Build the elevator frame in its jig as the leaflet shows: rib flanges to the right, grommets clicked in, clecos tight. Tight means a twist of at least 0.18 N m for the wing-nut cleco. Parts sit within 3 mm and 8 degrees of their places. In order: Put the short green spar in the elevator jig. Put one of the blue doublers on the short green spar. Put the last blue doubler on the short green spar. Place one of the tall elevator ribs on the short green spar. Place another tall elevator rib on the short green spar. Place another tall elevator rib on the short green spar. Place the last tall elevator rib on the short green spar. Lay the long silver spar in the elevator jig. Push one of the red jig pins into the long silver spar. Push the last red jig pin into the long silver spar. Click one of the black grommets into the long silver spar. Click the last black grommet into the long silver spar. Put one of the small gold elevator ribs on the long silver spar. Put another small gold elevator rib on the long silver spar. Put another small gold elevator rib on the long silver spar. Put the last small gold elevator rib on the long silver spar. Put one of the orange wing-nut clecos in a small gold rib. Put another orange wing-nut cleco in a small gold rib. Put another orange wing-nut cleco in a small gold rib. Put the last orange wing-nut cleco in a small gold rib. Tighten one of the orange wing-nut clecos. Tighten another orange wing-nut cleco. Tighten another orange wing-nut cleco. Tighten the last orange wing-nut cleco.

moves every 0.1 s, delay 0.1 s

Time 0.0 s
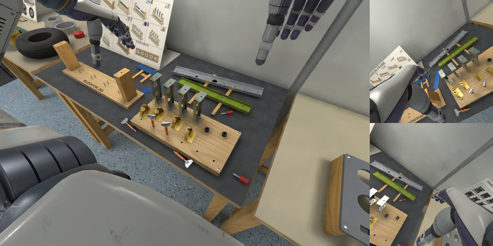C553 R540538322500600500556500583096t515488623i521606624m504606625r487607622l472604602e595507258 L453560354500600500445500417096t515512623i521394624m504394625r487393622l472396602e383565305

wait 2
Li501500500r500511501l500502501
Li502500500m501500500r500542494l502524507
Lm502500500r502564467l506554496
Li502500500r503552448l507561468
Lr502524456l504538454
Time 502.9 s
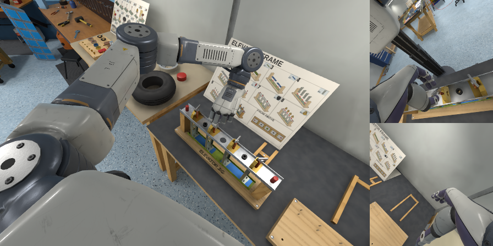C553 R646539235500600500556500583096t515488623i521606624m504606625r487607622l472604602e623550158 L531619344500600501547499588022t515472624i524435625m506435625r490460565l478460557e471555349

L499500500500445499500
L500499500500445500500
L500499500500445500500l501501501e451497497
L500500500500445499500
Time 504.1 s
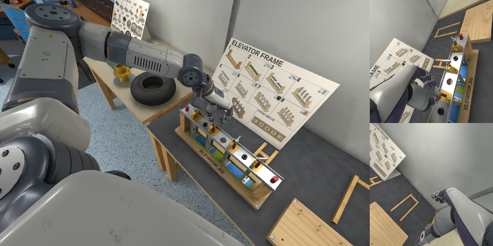C553 R646539235500600500556500583096t515488623i521606624m504606625r487607622l472604602e623550158 L531619344499600500400499497022t515472624i524435625m506435625r490460566l479461559e429544345

L499500500500463500500e497532501
Re500499500 L501500501501459500500e505535502
L502505501501454500500e519536505
L501512501500449500500t500498500i500502500m500501500e532529508
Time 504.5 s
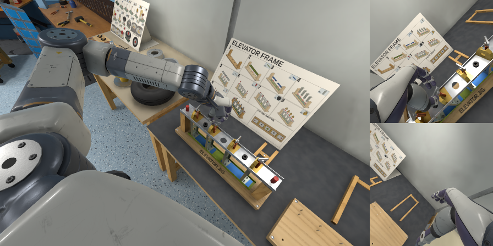C553 R646539235500600500556500583096t515488623i521606624m504606625r487607622l472604602e624550158 L531619343500600499417499444022t515472624i524435625m506435625r490460566l479461559e428556345

L501511500500461499500t500495500i500505500m500504500e530519506
L501505500501482500500
Lt500496500i500505500m500504500
Lt500496500i500505500m500504500
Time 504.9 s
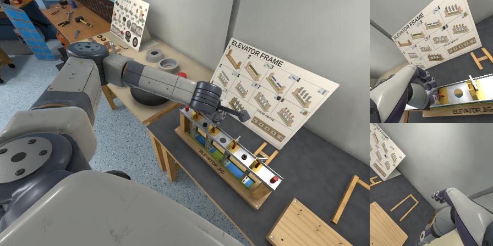C553 R646540235500600500556500583096t515488623i521606624m504606625r487607622l472604602e623550158 L531622344501600500449500414014t515468624i524439625m506438625r490460566l479461559e437564347

Lt500496500i500505500m500504500
Lt500496500i500505500m500504500
Lt500496500i500506500m500504500
Lt499496500i500501499m500504500
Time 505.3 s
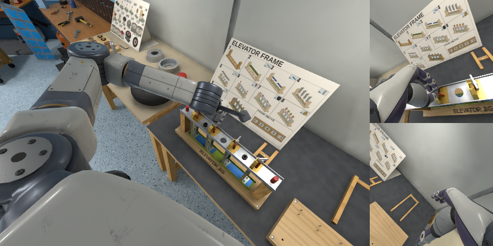C553 R646540235500600500556500583096t515488623i521606624m504606625r487607622l472604602e623550158 L531622344501600500449500414005t516464624i524444626m506443625r490460566l479461559e438564347

Lt500501500i500500499m500504500
Lm500504500
Lt501488496i498508498m500504498
L500501500t503470487i496516494m499511493r500500497l500500498
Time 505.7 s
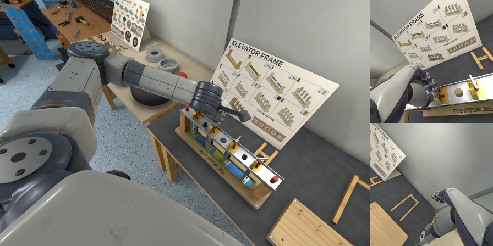C553 R646540235500600500556500583096t515488623i521606624m504606625r487607622l472604602e623550158 L531622344500600500449500414003t515464624i524444625m506447626r490460566l479461559e438564347

Lt506458476i494523490m499518488
Lt506459475i495523488m499519487r500500497l501500497
Lr500500497
Li494523488l501499498
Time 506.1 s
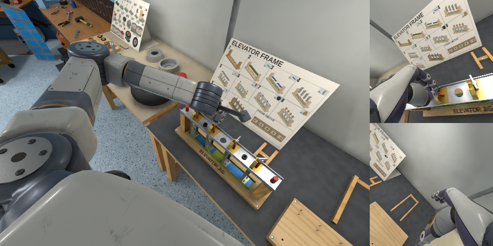C553 R646540235500600500556500583096t515488623i521606624m504606625r487607622l472604602e623550158 L531622344500600500449500414000t516459624i524446626m505447624r490460563l479461557e438564347

Lr500500497l501500498
Lr500500497l500500498
hold
L500501500500513501500r500499497l500500498
L500501499500530501500
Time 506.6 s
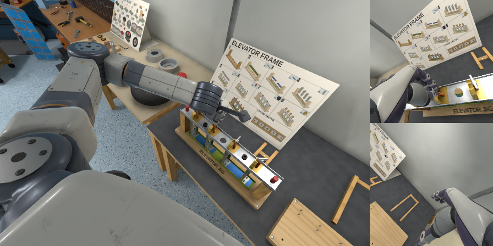C553 R646540235500600500556500583096t515488623i521606624m504606625r487607622l472604602e623550158 L531622343500600500447500415000t516459624i523447626m505447624r490460559l479460554e438564347

L499501500500540501500
L499501500500542500500t505461476r499499499l500499499e476486494
L499501500499542500500
L499501500499540500500
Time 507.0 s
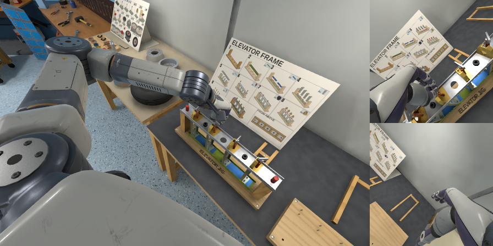C553 R646539235500600500556500583096t515488623i521606624m504606625r487607622l472604602e624549159 L531621343499600500410499457000t516459623i523446626m505447624r490459557l479460552e429560345

L500501501500536500500r500498499l500499499e497488500
Re499498497 L500501501500531499500
L499501501500528500500
L500501501500527500500
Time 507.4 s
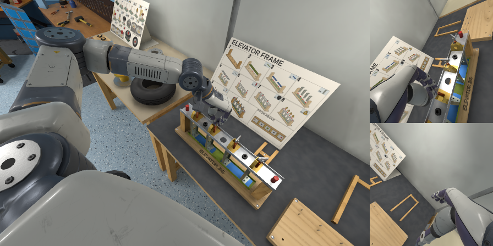C553 R646539235500600500556500583096t515488623i521606624m504606625r487607622l472604602e623550159 L531622343499600500400499505000t516459624i523446626m505447624r490457556l478459551e427555345

L500501501500528500500
L500501501500528500500
L500501501500527500500
L500501501500527500500
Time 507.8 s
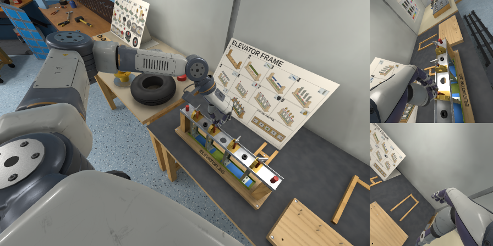C553 R646539235500600500556500583096t515488623i521606624m504606625r487607622l472604602e623550158 L531622343500600500410500544000t516459624i523446626m505448624r490457556l478459551e430558346

L500501501500528500500
L500501501500528500500
L501501500500527501500
L501501500500527501500t503461476i494524487m499517489e526500505
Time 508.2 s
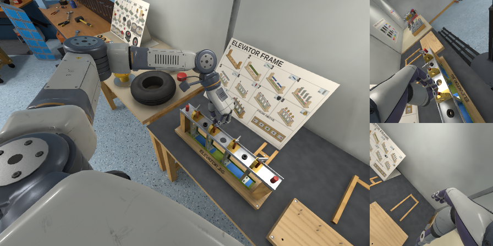C553 R646539235500600500556500583096t515488623i521606624m504606625r487607622l472604602e623550158 L531622343500600500434500575000t516459624i523446626m505449624r490457556l478459551e438561347

L500501500500528500500
L500501500501528500500
L500501500501528500500
L500501500500527501500t501461476i493525487m498515490
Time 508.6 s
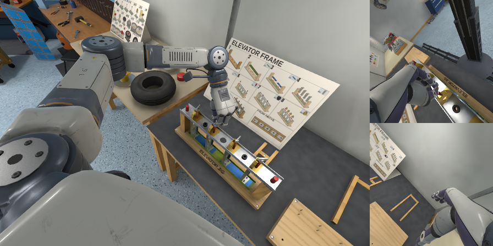C553 R646539235500600500556500583096t515488623i521606624m504606625r487607622l472604602e623549158 L531622343500600501468500595000t518460624i525445626m506450623r490457556l478459551e447562349

L500501500500524501500e523498501
L500501501500518501500m498513492
L499501501500512500500
L499501501501509500500
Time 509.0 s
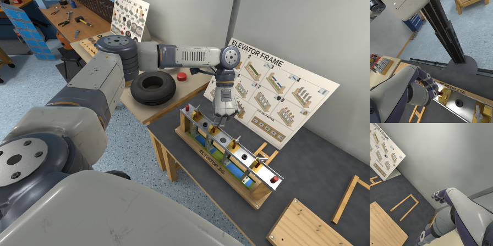C553 R646539235500600500556500583096t515488623i521606624m504606625r487607622l472604602e623549158 L531622343500600500497500600000t519460624i524444626m507450623r490457556l478459551e456562350

L499501501501509501500
L499501501500510501500t498460476m498512492e510495500
L499501501500510500500
L499501501501509500500
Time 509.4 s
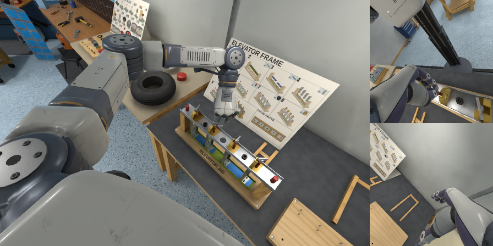C553 R646539235500600500556500583096t515488623i521606624m504606625r487607622l472604602e623549158 L531622343500600500511500599000t519460624i524444626m506451623r490457556l478459551e460561350

L499501501501510500500
L499501501500510500500t497460476i493527486m500510494
L499501501500510500500
L500501501501510500500
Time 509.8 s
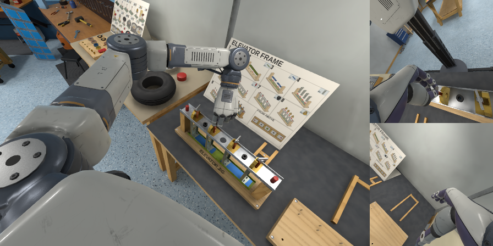C553 R646539235500600500556500583096t515488623i521606624m504606625r487607622l472604602e623549159 L531622343500600500523500597000t519460624i524444626m505452622r490457556l478459551e463561350

L500501501501510500500e510496500
L499501501500509500500
L499501501500509500500t496460476m500508495
L500501501500510500500
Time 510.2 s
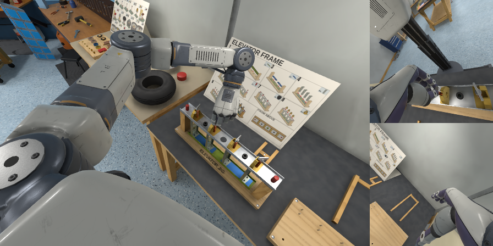C553 R646538235500600500556500583096t515488623i521606624m504606625r487607622l472604602e624549159 L531621343500600500535500593000t519460624i524444626m505453622r490457556l478459551e466559350

L500500501500498500500
Lt495460475i493528485
hold
hold
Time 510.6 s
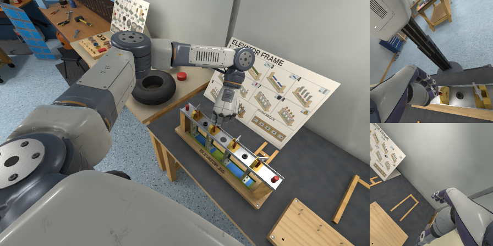C553 R646538235500600500556500583096t515488623i521606624m504606625r487607622l472604602e624549159 L531621343500600500535500594000t518460624i524444626m505452623r490457556l478459551e466559349

hold
L500501501500493500500t496470485i495520491m500506497
L500501501500486500500t498491497i499506498m500502499
L499501501500486499500t500501500i499499500m500499500
L498501502500488500500t499502499i496495500m500497500
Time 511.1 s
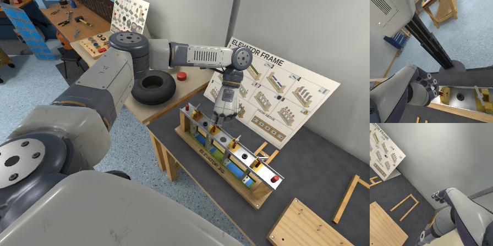C553 R646538235500600500556500583096t515488623i521606624m504606625r487607622l472604602e623549159 L531621343500600500525500597000t520461624i528445626m505451623r490457556l478459551e464560350

L499502502500492500500t499505500i499494500m500495500
L499501501500496500500t498511500i500488499m500486501r500501502l501502503
L500500500500498500500t497511500i499492499m500485501r500502506l501502506e497497500
Lt497506500i499496499m501489501r500501504l500500504e499497500
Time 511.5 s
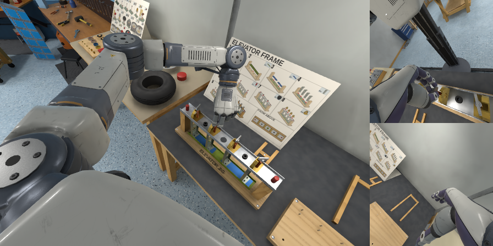C553 R646538235500600500556500583096t515488623i521606624m504606625r487607622l472604602e624549159 L531621344500600500512500599010t518466624i525438626m505444624r490457556l478459552e461560350

Lt498501500i499501500m501497501r500503504l500500502
Lr500502504l500500502
hold
Lm500501500
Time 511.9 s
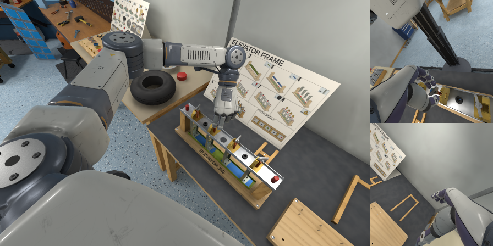C553 R646539235500600500556500583096t515488623i521606624m504606625r487607622l472604602e624549159 L531621343500600500512500599023t515472624i523434625m506434625r490461562l478460556e461560350

L501500500r500499501l500500502
Lr500499501
Lr500499501
Ll501500501
Lr500500501
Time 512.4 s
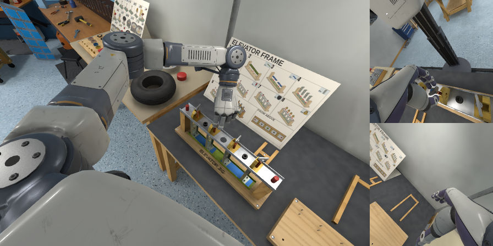C553 R646538235500600500556500583096t515488623i521606624m504606625r487607622l472604602e624549159 L531621343500600500512500599022t515472624i523435625m506435625r490460566l479461560e461560350

hold
L499495501500498500500
L498484502500495500500
L495478507500488500500t500498500i500501500m500501500
Re500501500 L490478513500478500500t500492498i500504499m500504499r500500498l500500498e473488500
L485481518500470500500t500497500i500502500m500501500r500500499l500501500e464489499
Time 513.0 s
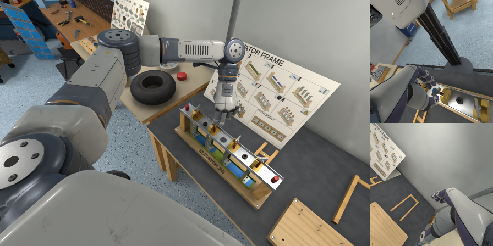C553 R646539235500600500556500583096t515488623i521606624m504606625r487607622l472604602e623549159 L530616345500600500503500600022t515472624i523435625m506435625r490460566l479461560e457558350

L482481521500467500500t500501500i501500500r500500501e457491496
L477486522500467500500i500498500r500500501l500500501e454495493
L472492524500466500500i500499500e450497490
L474503522500468500500e456499489
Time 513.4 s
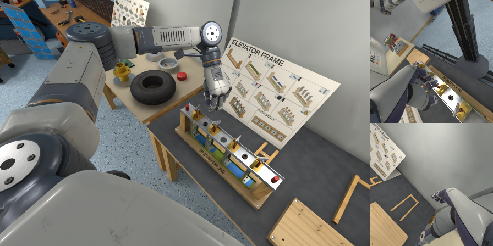C553 R646538235500600500556500583096t515488623i521606624m504606625r487607622l472604602e624549159 L522608353500600500458500591018t515470624i524436625m506436625r490460566l479461560e441554348

L483514518500470500500e466502489
L492521512500475500500
L497523507500483500500
L500521504501490500500
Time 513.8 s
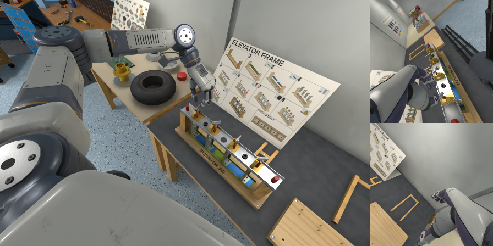C553 R646538235500600500556500583096t515488623i521606624m504606625r487607622l472604602e624549159 L514613361500600500423500564019t515470624i524436625m506436625r490460566l479461560e426555344

L500518502
L500512500
hold
hold
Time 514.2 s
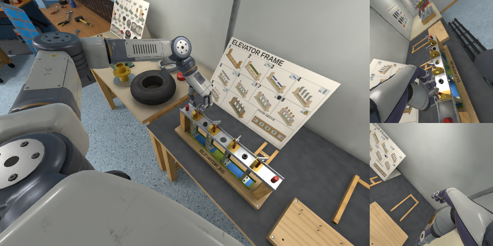C553 R646539235500600500556500583096t515488623i521606624m504606625r487607622l472604602e624549159 L514620362499600500418499557019t515470624i524436625m506436625r490460566l479461560e425557343

hold
L501499501500512499500t500496500i500504500m500505500
L501499501499522499500
L501499500499516500500i500504500m500505500
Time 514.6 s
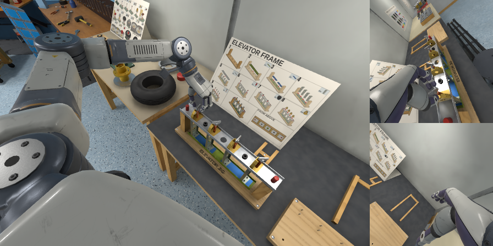C553 R646538235500600500556500583096t515488623i521606624m504606625r487607622l472604602e624549159 L514620362500600501422500562018t515470624i524437625m506437625r490460566l479461560e426558344

L500500500500509500500t500497500i500505500m500505500
L499500500500519500500e518497506
L499500500500534500500t500497500
L501500500500542500500t499497500i500502500
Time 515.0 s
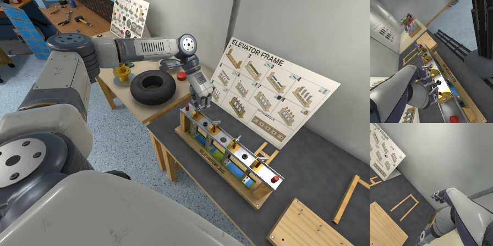C553 R646538235500600500556500583096t515488623i521606624m504606625r487607622l472604602e624549159 L514620362501600500440501580007t516466624i524442625m506444625r490460566l479461560e432558346

L502501500500544501500t500497499i499503499m500502499
L501500501500544501500t501486494i498510496m499508496r500499498l500500498e539498505
L500500500500544501500t501485495i498509497r500500498
L499500500501544501500t500496499i500502499m500500501r500500499l500500499
